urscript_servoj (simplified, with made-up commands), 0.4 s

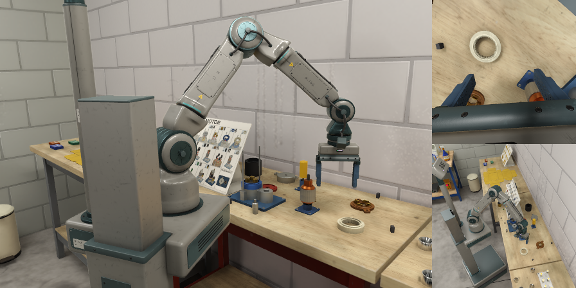R joints 32 35 -31 105 24 47 -89, 338 -414 136, -1 0 -100, -23 97 0, 94. Torso joints 579. Base. Camera -725 -473 500, 89 39 -22, 39 -92 -3
servoj([0.5641, 0.6110, -0.5483, 1.8254, 0.4126, 0.8274, -1.5509])
rq_move(37)
set_torso([0.579])
set_base([0.000, 0.000, 0.0000])

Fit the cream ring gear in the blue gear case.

servoj([0.6957, 0.7740, -0.4991, 1.7376, 0.5068, 0.7594, -1.6738])
set_base([0.000, 0.000, -0.0003])
